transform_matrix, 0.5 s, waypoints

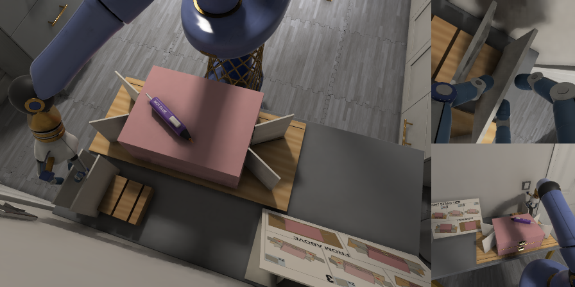R 751 -113 145, 40 2 -92, 7 -100 0, 30, tips 0 -21 147, 21 12 146, -20 12 147. Base. Camera 756 323 807, -32 -18 -93, -40 92 -4
matrix: 0.914 0.066 0.400 0.751 0.062 -0.998 0.024 -0.113 0.400 0.003 -0.916 0.145; gripper: 0.030; thumb: 0.000 -0.021 0.147; index: 0.021 0.012 0.146; middle: -0.020 0.012 0.147
base: 0.000 0.000 0.000

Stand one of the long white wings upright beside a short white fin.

matrix: 0.915 0.064 0.399 0.751 0.060 -0.998 0.022 -0.113 0.400 0.004 -0.917 0.142; gripper: 0.012; thumb: 0.000 -0.012 0.147; index: 0.013 0.007 0.147; middle: -0.012 0.007 0.147
